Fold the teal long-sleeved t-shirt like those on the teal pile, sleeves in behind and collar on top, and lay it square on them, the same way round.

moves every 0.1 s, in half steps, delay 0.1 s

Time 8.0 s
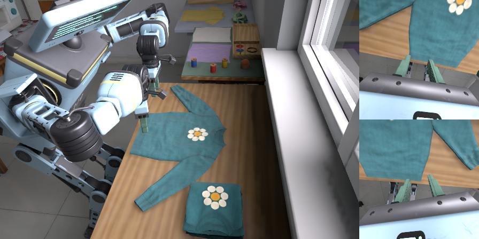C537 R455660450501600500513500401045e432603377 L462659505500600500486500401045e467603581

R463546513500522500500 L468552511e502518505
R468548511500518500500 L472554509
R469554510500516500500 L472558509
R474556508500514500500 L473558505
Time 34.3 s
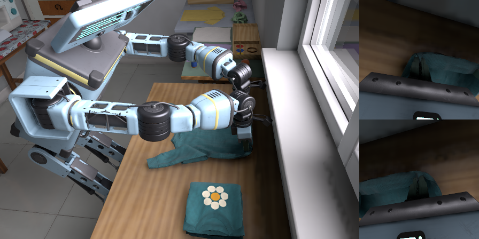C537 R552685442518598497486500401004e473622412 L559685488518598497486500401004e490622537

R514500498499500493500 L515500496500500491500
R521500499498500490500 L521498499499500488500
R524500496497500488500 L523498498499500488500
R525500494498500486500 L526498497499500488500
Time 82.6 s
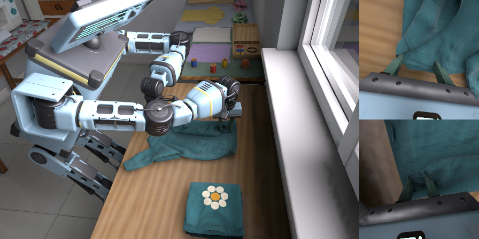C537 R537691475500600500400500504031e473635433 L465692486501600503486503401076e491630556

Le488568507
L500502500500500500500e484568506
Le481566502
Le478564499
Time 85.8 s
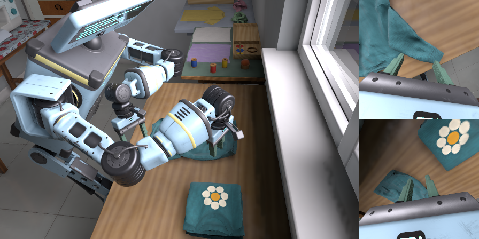C537 R519661414502600509440508421031e453627373 L448677442519596479425501434076e482629516

R482502454506472496500 L484518464493518497500
R483500457506472496500 L486522469495518497500e487520485
R485500462506476496500 L488522474495518496500e490532493
R488500470506480496500 L489520481496514498500e490532493
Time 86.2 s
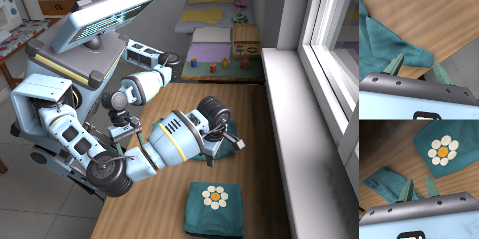C537 R516661404502599514458514410031e446628367 L445682435519594472416500445076e479633512

R491500478504486497500 L493514488496510498500e491528496
R493498486503490499500 L497508492e495524502
R496500494 L499504497498504499500e494518499
R499502497500498500500 L501502498
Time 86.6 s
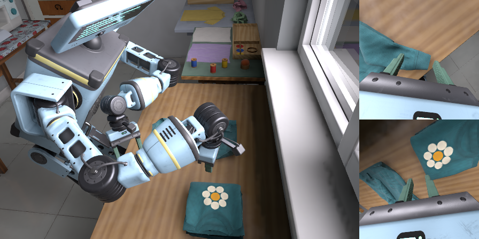C537 R514661401502599517466517408031e444628364 L443684433518593469413500450076e478638512

hold
L500500500
hold
L500502500500500500492
L500506500
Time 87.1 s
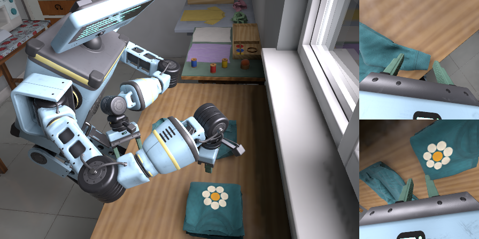C537 R514661401502599517466516407031e444628364 L443684433518593469413500450069e478639512

L498510499500500500492
L498510499
L498508499500498500492
hold
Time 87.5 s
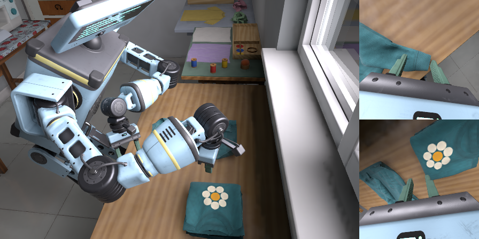C537 R514661401502599517466516407031e444628364 L443686432518593469414500450053e477640512

L500502500500500500492
hold
L500500500500500500493
hold
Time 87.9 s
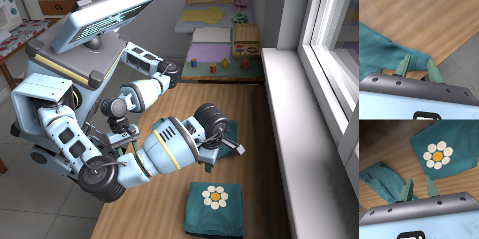C537 R514661401502599517466516407031e444628364 L443686432518593469414500450038e477640512

L500502500
L500508500
L503514499
L503516499500502500500
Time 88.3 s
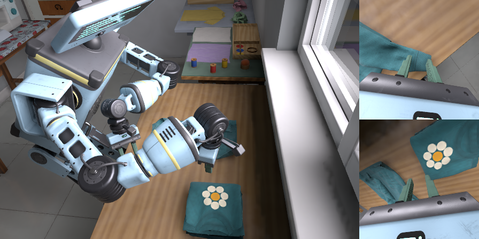C537 R514661401502599517466516407031e444628364 L443688432518593469414500450038e477640512

L500514500
L500508500
L500506500
L500506500
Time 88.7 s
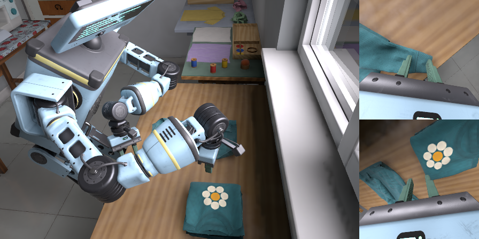C537 R514661401502599517466516407031e444628364 L443690432518593469413500450038e477641512

L500506500
L500506500
L500506500
L500504500
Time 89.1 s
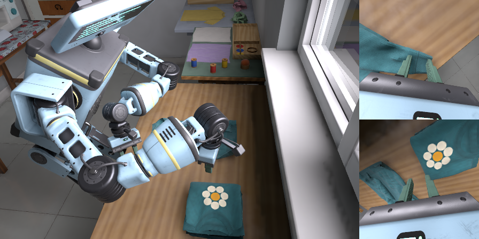C537 R514661401502599517466516407031e444628364 L443692432518593469413500450038e477642512

L500504500
L500506500
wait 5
L502506501500500500492
L504504502
L505504503
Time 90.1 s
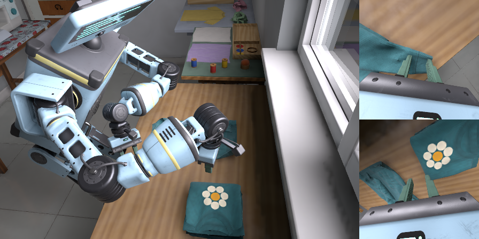C537 R514661401502599517466516407031e444628364 L444692433518593469413500450030e477642513

L507506503502500501492
L509506504
L509504504500500500492
L509504504
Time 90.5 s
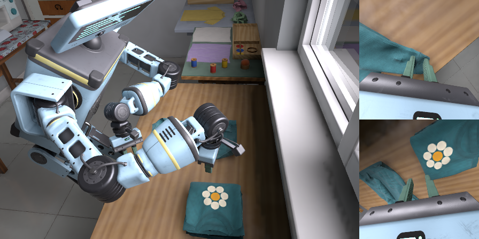C537 R514661401502599517466516407031e444628364 L445692433517593469413500450015e478642514

L507506503500500500494
L507506503
L505506503503500499497
hold
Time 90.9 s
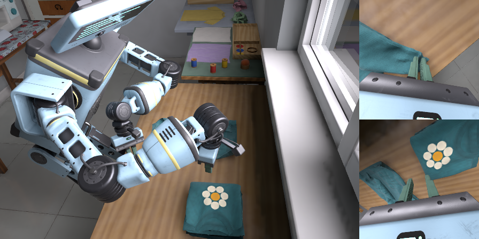C537 R514661401502599517466516407031e444628364 L446692434517593469413499450003e479642515

L502504501500500500497
L502504501500500500500
L502506501
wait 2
L504500502
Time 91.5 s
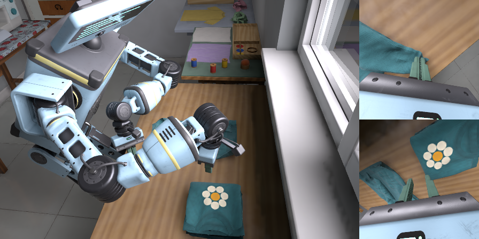C537 R514661401502599517466516407031e444628364 L446692434517593468413499450003e479642515

L504492502499498502500
L506480501498496504500
L511466501497494505500
L515452501495492506500
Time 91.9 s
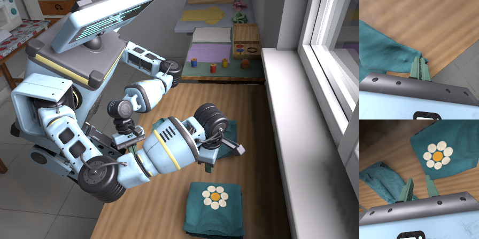C537 R514661401502599517466516407031e444628364 L448687434516593468415497448003e480640516

L520446500495490506500
L524442500494488508500
L527442499496486509500
L530442497496486509500
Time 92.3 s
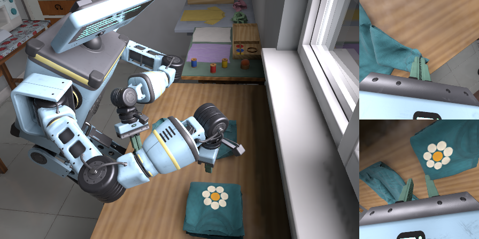C537 R514661401502599517466516407031e444628364 L453675434513593465420489441003e482636519

L536444495495486511500
L537448496495486511500
L538448498495486511500e506490510
L539448501495484511500
